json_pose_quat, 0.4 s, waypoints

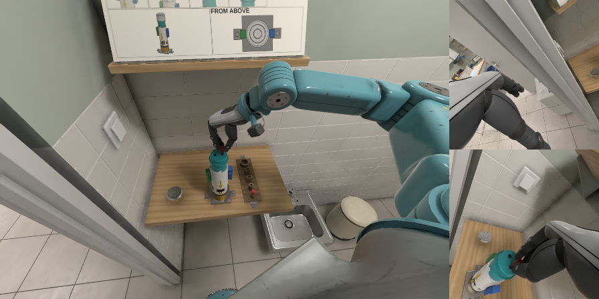R 435 -196 270, 1 5 -100, 84 54 3, 6, tips 15 33 124, 21 55 126, 4 53 125. L 284 292 509, 0 0 -100, -100 0 0, 96, tips 15 12 123, 21 -106 124, 4 -106 125. Base. Head -28 45. Camera 126 -39 604, 62 -33 -71, -47 -88 0
{"right": {"position": [0.435, -0.196, 0.270], "rotation": [0.008, -0.481, -0.876, -0.021], "gripper": 0.006, "thumb": [0.015, 0.033, 0.124], "index": [0.021, 0.055, 0.126], "middle": [0.004, 0.053, 0.125]}, "left": {"position": [0.284, 0.292, 0.509], "rotation": [0.000, -0.707, 0.707, 0.000], "gripper": 0.096, "thumb": [0.015, 0.012, 0.123], "index": [0.021, -0.106, 0.124], "middle": [0.004, -0.106, 0.125]}, "base": [0.000, 0.000, 0.000], "head": [-0.494, 0.790]}

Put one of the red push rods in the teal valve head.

{"right": {"position": [0.434, -0.196, 0.254], "gripper": 0.000, "thumb": [0.017, 0.043, 0.122], "index": [0.020, 0.045, 0.123], "middle": [0.004, 0.051, 0.124]}, "left": {"position": [0.284, 0.293, 0.508]}, "head": [-0.493, 0.788]}
